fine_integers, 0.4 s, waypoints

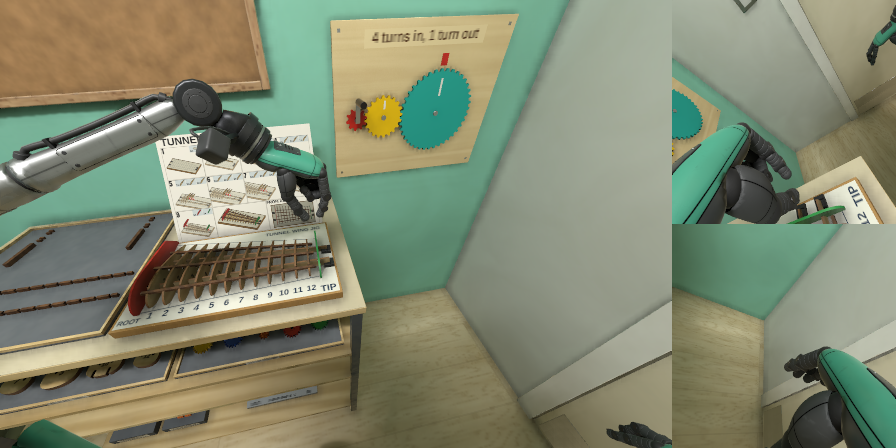R 301 -433 711, 0 0 -100, 100 0 0, 96, tips 15 -12 123, 21 106 124, 4 106 125, -13 107 122, -28 104 102. L 457 162 1053, 4 -8 -100, -51 86 -9, 4, tips 15 -33 124, 16 -60 125, 6 -43 74, -10 -40 66, -22 -39 60. Base. Head 15 30. Camera 151 24 1289, 75 23 -62, 26 -96 -4
30096,-43257,71102,22192,22188,3,9600,1495,-1209,12305,2110,10568,12423,396,10634,12531,-1253,10672,12161,-2813,10438,10221,45709,16210,105305,-8246,30110,-1307,351,1464,-3337,12437,1553,-6031,12523,629,-4343,7434,-975,-4002,6614,-2172,-3867,5952,0,0,0,2697,5311

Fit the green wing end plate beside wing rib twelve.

30105,-43239,71110,22194,22189,-3,9600,1492,-1200,12307,2113,10562,12425,393,10631,12533,-1256,10666,12164,-2815,10434,10224,45258,15974,105974,-8242,30172,-1310,372,1467,-3315,12441,1533,-6066,12522,625,-4347,7448,-976,-4007,6623,-2154,-3862,5954,3,-4,0,2692,5311
